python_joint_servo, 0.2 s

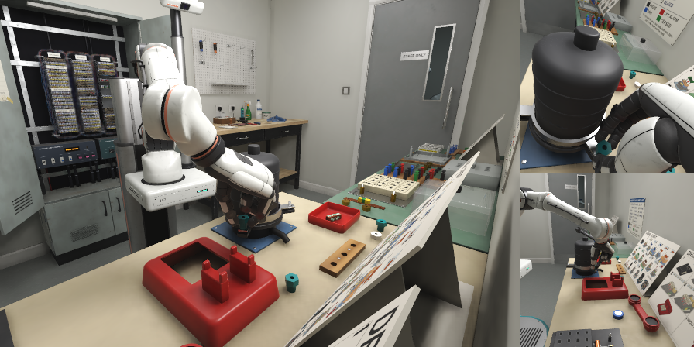R joints 17 42 68 7 101 -122, 662 -34 88, -25 9 -96, 34 94 0, 17, tips 21 48 177, 34 85 178, 9 86 178, -14 58 82, -30 58 75. Torso joints 465. Base. Camera 1123 -361 361, -74 61 -29, 63 77 1
arm.servo_j([0.290, 0.736, 1.188, 0.119, 1.769, -2.125])
arm.gripper.move(0.017)
arm.move_thumb(0.021, 0.048, 0.177)
arm.move_index(0.034, 0.085, 0.178)
arm.move_middle(0.009, 0.086, 0.178)
arm.move_ring(-0.014, 0.058, 0.082)
arm.move_little(-0.030, 0.058, 0.075)
torso.move(0.465)
base.move(0.000, 0.000, 0.000)

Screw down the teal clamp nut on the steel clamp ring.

arm.servo_j([0.292, 0.728, 1.200, 0.129, 1.755, -2.109])
arm.gripper.move(0.001)
arm.move_thumb(0.023, 0.060, 0.172)
arm.move_index(0.032, 0.078, 0.175)
arm.move_middle(0.009, 0.079, 0.175)
arm.move_ring(-0.015, 0.059, 0.081)
arm.move_little(-0.030, 0.059, 0.073)
